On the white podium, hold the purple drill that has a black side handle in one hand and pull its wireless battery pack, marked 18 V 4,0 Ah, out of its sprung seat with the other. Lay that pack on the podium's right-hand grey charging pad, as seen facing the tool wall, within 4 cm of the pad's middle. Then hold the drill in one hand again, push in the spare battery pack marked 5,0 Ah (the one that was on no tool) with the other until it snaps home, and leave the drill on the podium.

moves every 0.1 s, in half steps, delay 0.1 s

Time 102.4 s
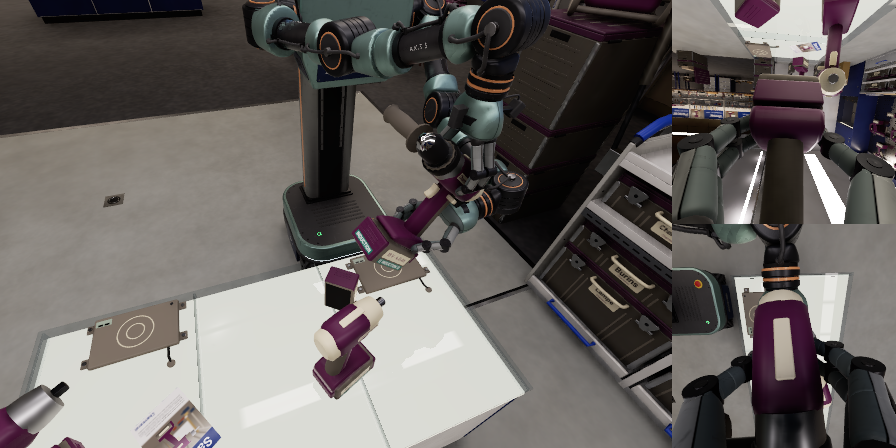C545 R557587369500600500537500407047t500469645i512533647m488533646e509552429 L541618363408517464537501407058t500540645i512465646m488465647e579600463

L493482503500500494500
hold
hold
L495484504
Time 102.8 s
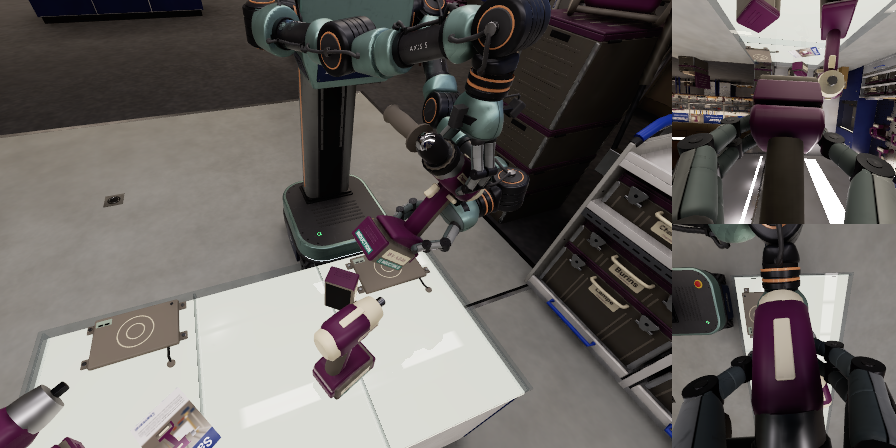C545 R557587369500600500536500407047t500469645i512533647m488533646e509552429 L541618363409521464537501407058t500540645i512465646m488465647e579600463

R498508512t500521493i500484496m500485497
Rt500507498i500495499m500495499
Rt500499500i500501500m500501500
R496500510500500500500t500498500i500502500m500502500
Rt500497500i500503500m500503500 L497482503497500499500
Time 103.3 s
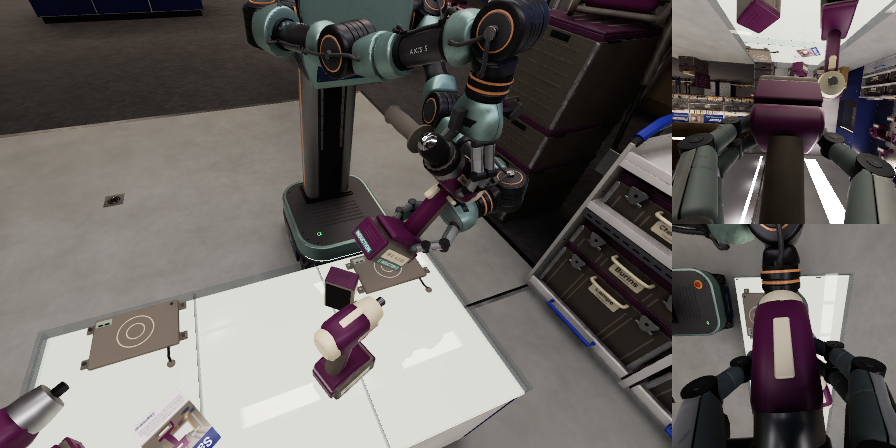C545 R558588370500600500537500407050t500467645i512534647m488534646e509554429 L541618363409521464537501407058t500540645i512465646m488465646e579600463

Rt500497500i500504500m500504500
R494500507t500487500i500511500m500512501 Li500520495m500522495
Rm500510501
hold
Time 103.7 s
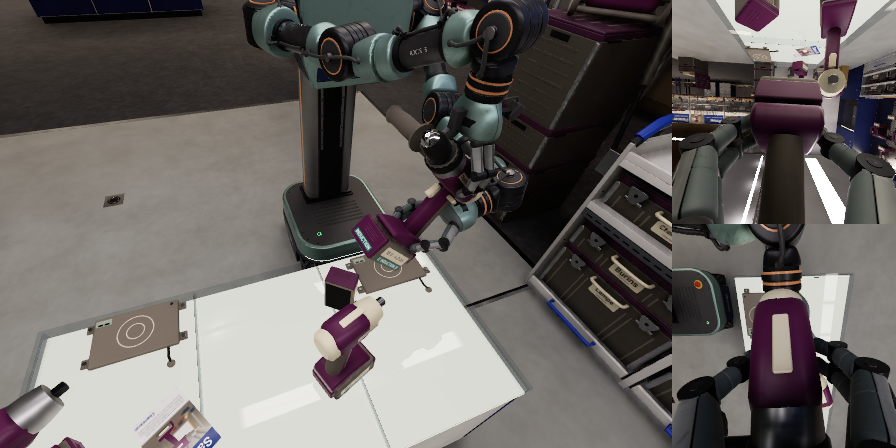C545 R558588370500600500537500407060t500462646i512538647m488539646e510555429 L541618363409520464536500407058t500540645i512465647m488465646e579600463

hold
Rt500499500
hold
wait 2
R497494508 L499502509
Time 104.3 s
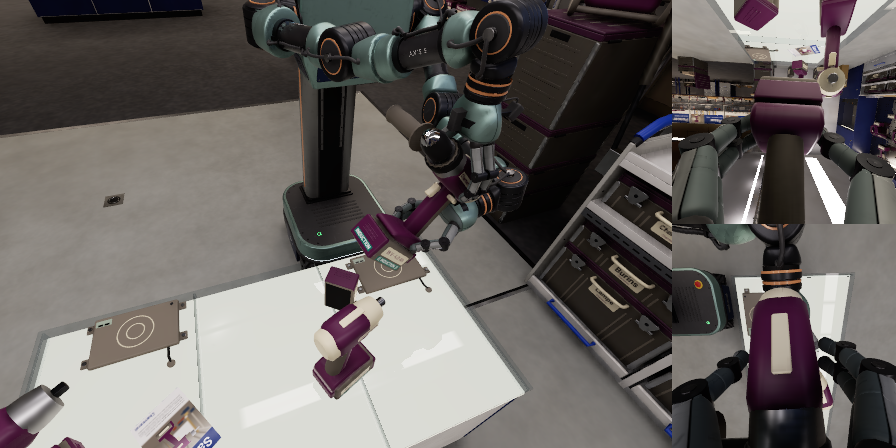C545 R557588370500600500537500407076t500453646i512545647m488546647e509555429 L540617363409520464537500407058t500540645i512465647m488465646e579600463

R496490510 L499518513500502500500
R496488510 L499540520
R497490508 L501542523500504500500
R497488508 L501550530502504499500
